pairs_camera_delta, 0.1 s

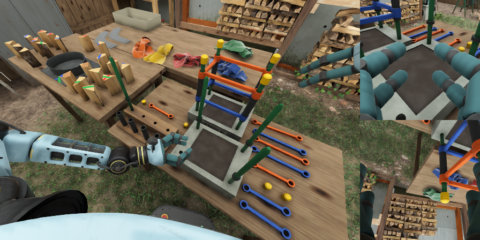R 378 -101 334, 17 15 97, -97 -13 19, 112, tips 19 -66 131, 19 66 131, -19 66 131, -19 -66 131. L 20 97 492, 96 -14 24, 26 77 -59, 29, tips 18 23 131, 19 -23 131, -19 -23 131, -19 23 131. Base. Camera 631, 0 -61 -80

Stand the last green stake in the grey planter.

R: position x=+0 y=+0 z=+0 rotation rx=+0.0 ry=+0.1 rz=+0.0 thumb thumb_x=+0 thumb_y=+0 thumb_z=+0 index index_x=+0 index_y=+0 index_z=+0 ring ring_x=+0 ring_y=+0 ring_z=+0 | L: position x=-52 y=-31 z=+28 rotation rx=-0.1 ry=-4.8 rz=-7.0 grip=+1 thumb thumb_x=+0 thumb_y=+1 thumb_z=+0 index index_x=+0 index_y=-1 index_z=+0 middle middle_x=+0 middle_y=-1 middle_z=+0 ring ring_x=+0 ring_y=+0 ring_z=+0 | base forward=+0 left=+0 turn_left=+0.0
